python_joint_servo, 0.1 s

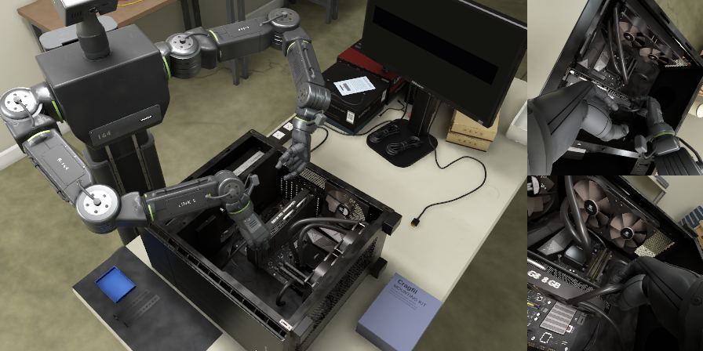R joints 68 -4 -89 74 42 -73 79, 499 168 169, -17 11 -98, 98 14 -15, 4, tips 10 29 105, 21 44 105, 6 48 105, -9 36 47, -18 36 43. L joints 76 89 -83 114 115 -55 100, 440 285 316, 11 -94 -31, -30 -33 90, 18, tips 13 -18 104, 13 -61 105, 6 -37 62, -9 -34 55, -18 -33 50. Torso joints 776. Base. Camera 1099 -192 1169, -58 36 -73, 56 83 -2
right.servo_j([1.187, -0.076, -1.549, 1.296, 0.739, -1.266, 1.370])
right.gripper.move(0.004)
right.move_thumb(0.010, 0.029, 0.105)
right.move_index(0.021, 0.044, 0.105)
right.move_middle(0.006, 0.048, 0.105)
right.move_ring(-0.009, 0.036, 0.047)
right.move_little(-0.018, 0.036, 0.043)
left.servo_j([1.318, 1.546, -1.448, 1.991, 2.001, -0.968, 1.744])
left.gripper.move(0.018)
left.move_thumb(0.013, -0.018, 0.104)
left.move_index(0.013, -0.061, 0.105)
left.move_middle(0.006, -0.037, 0.062)
left.move_ring(-0.009, -0.034, 0.055)
left.move_little(-0.018, -0.033, 0.050)
torso.move(0.776)
base.move(0.000, 0.000, 0.000)

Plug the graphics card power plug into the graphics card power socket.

right.servo_j([1.186, -0.081, -1.548, 1.286, 0.740, -1.263, 1.367])
right.gripper.move(0.000)
right.move_thumb(0.015, 0.051, 0.096)
right.move_index(0.018, 0.035, 0.101)
right.move_middle(0.004, 0.038, 0.100)
right.move_ring(-0.009, 0.035, 0.047)
right.move_little(-0.018, 0.036, 0.042)
left.servo_j([1.318, 1.545, -1.448, 1.987, 2.002, -0.969, 1.742])
left.move_little(-0.018, -0.033, 0.049)
